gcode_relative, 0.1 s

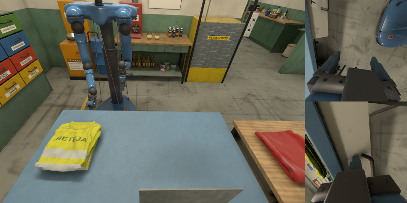R 624 -85 729, 80 0 -60, -60 1 -80, 0. L 378 196 867, 21 0 -98, -98 0 -21, 94. Base. Camera 1558 400 1690, -76 6 -65, 4 100 5

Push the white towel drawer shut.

T1 G91 G1 X1.2 Y0.0 Z0.0 A0.0 B0.0 C0.0 S0.3
